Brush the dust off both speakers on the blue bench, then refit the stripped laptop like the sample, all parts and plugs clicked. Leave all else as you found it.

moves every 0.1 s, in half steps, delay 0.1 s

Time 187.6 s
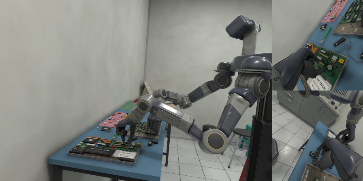C506 R535591502500600501476501403015t515526624i516568625m506544574r490540566l478539560e592556582 L493590468499600502576502435011t515471625i515435626m506456574r490460566l479461560e578568422

R499506494
hold
hold
R501500502
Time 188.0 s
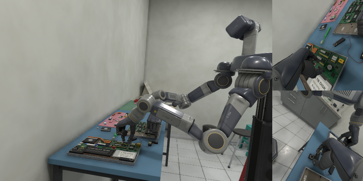C506 R534593500499600500479500402015t515526624i516568625m506544574r490540566l478539560e590555579 L493590469499600502576502435011t515471625i515435626m506456574r490460566l479461560e578568422

hold
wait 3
R503498501
R504498503
hold
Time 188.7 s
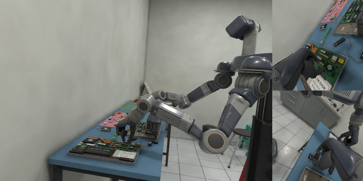C506 R534593500499600500479500402015t515526624i516568625m506544574r490540566l478539560e590555580 L493590469499600502576502435011t515471625i515435626m506456574r490460566l479461560e578568422

hold
hold
R501518497
R498534496
R499536498
